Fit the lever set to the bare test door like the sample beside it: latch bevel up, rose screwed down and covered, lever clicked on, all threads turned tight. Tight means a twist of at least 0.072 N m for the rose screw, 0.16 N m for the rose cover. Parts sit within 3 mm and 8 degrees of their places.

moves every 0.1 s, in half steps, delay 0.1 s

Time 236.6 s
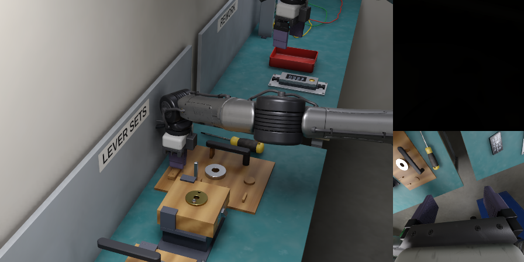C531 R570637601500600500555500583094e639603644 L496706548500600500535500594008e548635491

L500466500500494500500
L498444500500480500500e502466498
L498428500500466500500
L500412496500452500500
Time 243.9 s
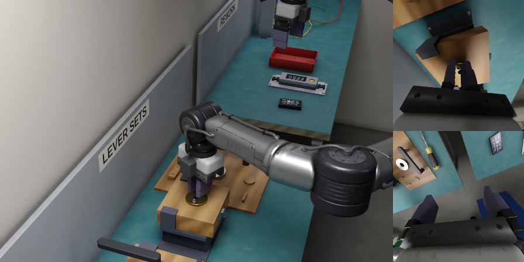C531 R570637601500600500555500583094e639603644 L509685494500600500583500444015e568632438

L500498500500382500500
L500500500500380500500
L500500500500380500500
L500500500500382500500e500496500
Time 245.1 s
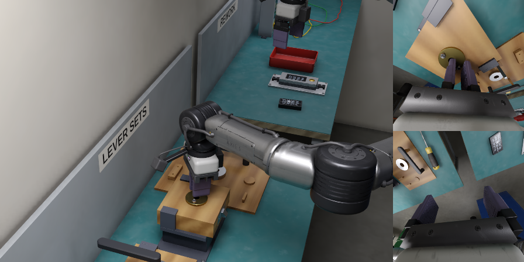C531 R570637601500600500555500583094e639603644 L509685494500600500452500588015e568631438

L500500500500380500500
L500500500500380500500e500498500
L500500500500380500500
L500500500500380502500e502492500
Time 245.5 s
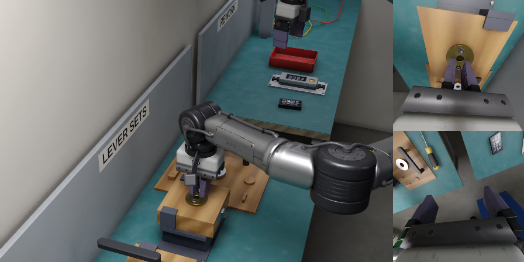C531 R570637601500600500555500583094e639602644 L509685494501600500402501518015e568631438

L500502498500390500485
L500498500500430500500
L500500500500474500500
hold
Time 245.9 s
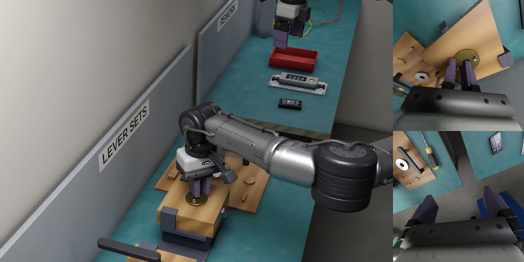C531 R570637601500600500555500583094e639603644 L509685494500600500410500456012e568630438

hold
hold
L498500500500508500500
L498500500500548500500
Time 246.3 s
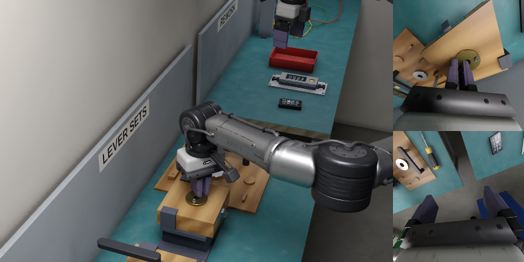C531 R570637601500600500555500583094e639603644 L509685494500600500411500455007e568630438

L498500500500592500500
L498502500500612500500
L500502500500614500500e500498500
L500502500500614500500
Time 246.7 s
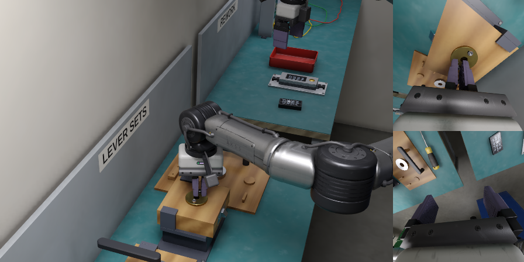C531 R570637601500600500555500583094e639603644 L509685494501600500402501519007e568631438

L500502500500616500500
L500502500500616500500e500500500
L500502500500614500500
L500502500500614500500
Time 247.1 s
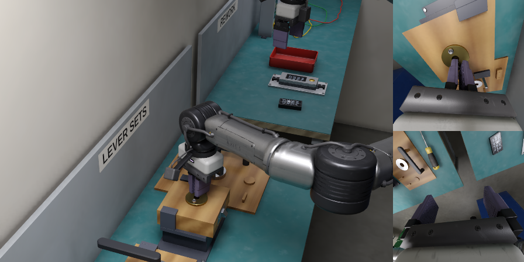C531 R570637601500600500555500583094e639603644 L509685494500600500451500587007e568631438

L500502500500616500500
L500502500500616500500e500500500
L502502498500614500500
L502502498500614500500
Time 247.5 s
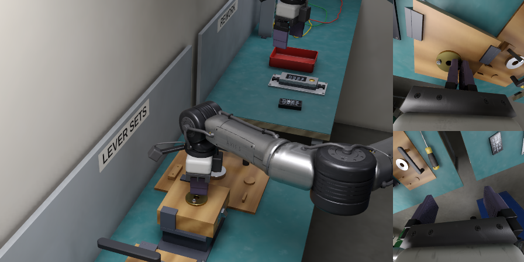C531 R570637601500600500555500583094e639602644 L509685494500600500534500594007e568631438

L500502498500614500500e500500500
L500502498500616500500
L500502498498616500500
L500502498498614500500e502496500
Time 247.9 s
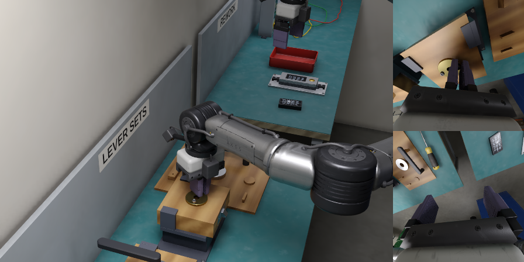C531 R570637601500600500555500583094e639602644 L509685494500600500593500536007e568632438

L500502498500614500500
L500502496500616500500
L500502496500614500500
L498502498500614500500
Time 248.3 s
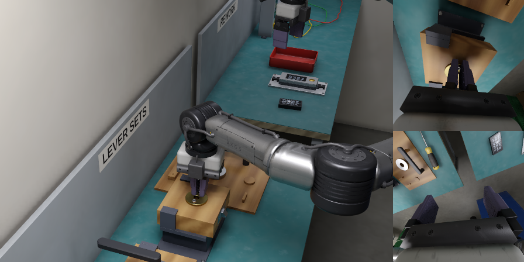C531 R570637601500600500555500583094e639603644 L509685494500600500588500453007e568632438

L498502498500616500500e500498500
L498502498500616502500
L498502498500614502500
L498502498500614502500e500500500
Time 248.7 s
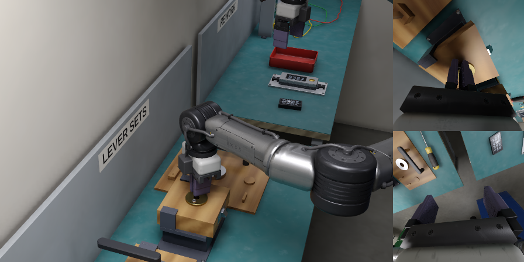C531 R570637601500600500555500583094e639603644 L509685494500600500522500402007e568632438

L498502498500610500510
L498502498500592500508
L498502498500566500500
L498502500500536502500
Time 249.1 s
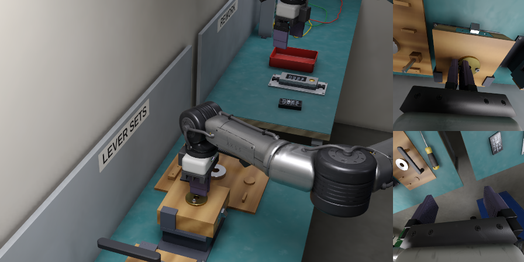C531 R570637601500600500555500583094e639603644 L509685494501600500451500413007e568633438

hold
L500500500
hold
hold
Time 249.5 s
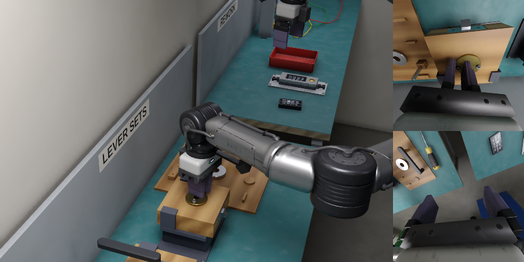C531 R570637601500600500555500583094e639603644 L509685494500600500442500418015e568633437

hold
L500500500500450500500
L500500500500400500500e498496502
L500500500500382500500
L500498500500382500500
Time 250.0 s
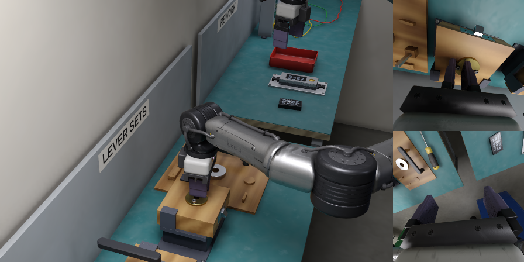C531 R570637601500600500555500583094e639602644 L509685494500600500497500400015e568632438

L500500500500382500500e500494502
L500500500500380500500
L500498500500380500500
L500500500500380500500
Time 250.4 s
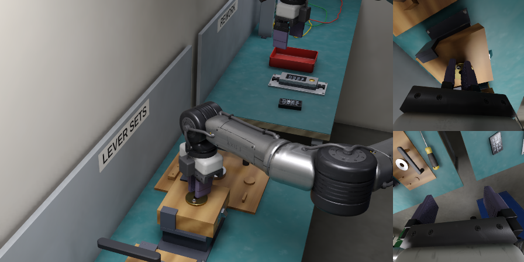C531 R570637601500600500555500583094e639603644 L509685494500600500576500435015e568632438

L500502500500380500500e500498500
L500500500500382500500
L500500500500382500500
L500500500500380500500e500498500
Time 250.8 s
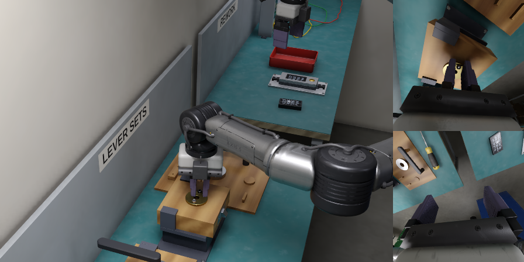C531 R570637601500600500555500583094e639603644 L509685494500600500598500517015e568632438

L500500500500380500500
L500500500500382500500e502492500
L500502500500380500500
L500498500500380500500
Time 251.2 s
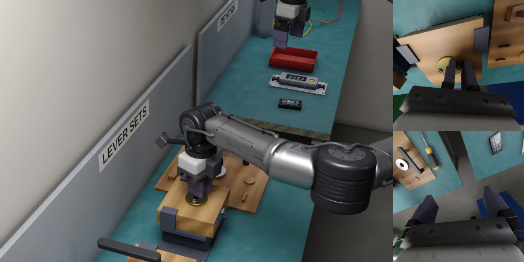C531 R570637601500600500555500583094e639603644 L509685494500600500548500588015e568631438

L500498500500382500500
L500500500500380500500e498496502
L500502500500380500500
L500500500500380502500
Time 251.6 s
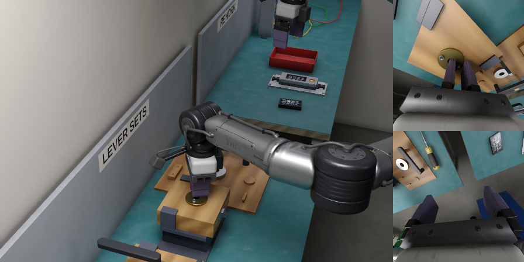C531 R570637601500600500555500583094e639602644 L509685494500600500462500593015e568631438

L500500500500382500500
L500500500500382500500e502492500
L500500500500380500500
L500498500500380500500
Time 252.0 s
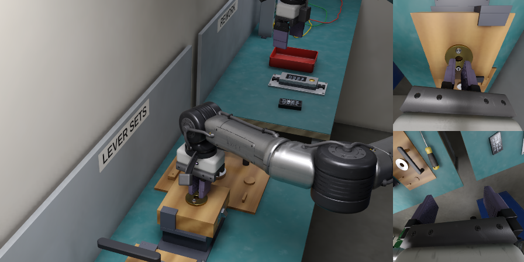C531 R570637601500600500555500583094e639603644 L509685494500600500404500529015e568630438

L500500500500380500500
L500502500500390500485e498496502
L500500500500430500500
hold
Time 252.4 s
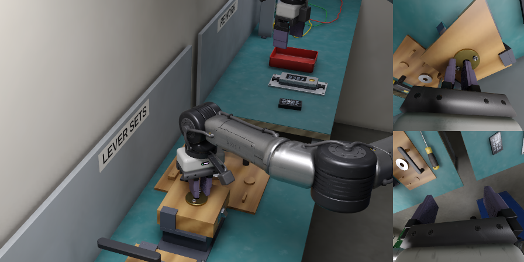C531 R570637601500600500555500583094e639602644 L509685494500600500410500457015e568630438

L500500500500496500500
hold
hold
L500500500500508500500
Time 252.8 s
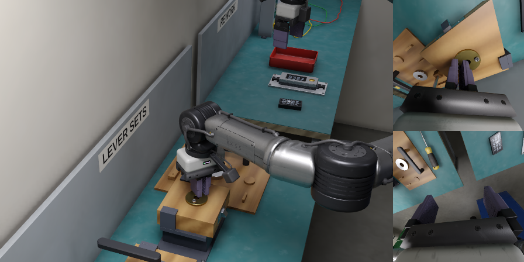C531 R570637601500600500555500583094e639602644 L509685494500600500411500455007e568630438

L500500500500548500500
L500500500500592500500
L500502500500610500500
L500502500500614500500e500500500
